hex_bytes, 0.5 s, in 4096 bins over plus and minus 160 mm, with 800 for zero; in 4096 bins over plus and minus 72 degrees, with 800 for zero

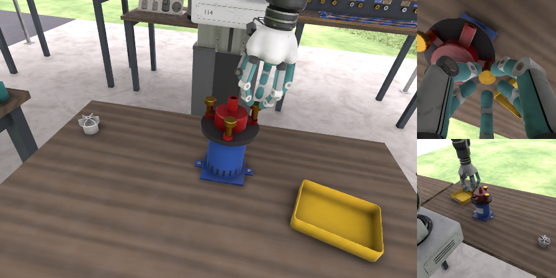R 129 265 510, -7 100 -1, 81 5 -58, 32, tips 0 -24 146, 23 -8 146, 14 19 146, -14 20 146, -22 -7 146. Base. Camera 475, 4 60 80, 100 -7 0

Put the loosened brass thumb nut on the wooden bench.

8007FE800802801E64CC5800800800800800800800800800800800800800800800800800800
